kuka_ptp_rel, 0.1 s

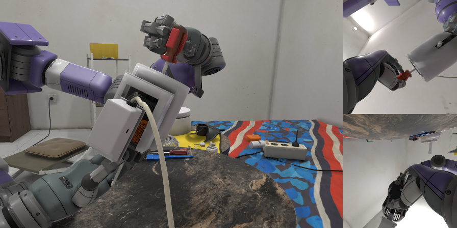R joints 83 1 -27 68 -52 52 -48, 702 108 241, 55 46 69, -41 88 -26, 75, tips 23 4 124, 21 95 125, 4 94 125, -13 93 122. L joints 110 35 -22 61 136 -77 -139, 732 173 396, 71 -70 0, 67 67 -33, 19, tips 15 -29 124, 23 -64 125, 6 -64 124, -10 -43 55. Torso joints 51. Camera 960 -124 375, -60 77 -23, 79 62 2

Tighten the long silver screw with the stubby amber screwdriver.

R: PTP_REL {A1 0.02, A2 -0.01, A3 0.02, A4 -0.09, A5 0.02, A6 0.05, A7 -0.03}
R: GRIP(60.6)
L: PTP_REL {A1 0.41, A2 -0.18, A3 0.04, A4 -0.61, A5 0.06, A6 -0.35, A7 0.06}
L: GRIP(4.2)
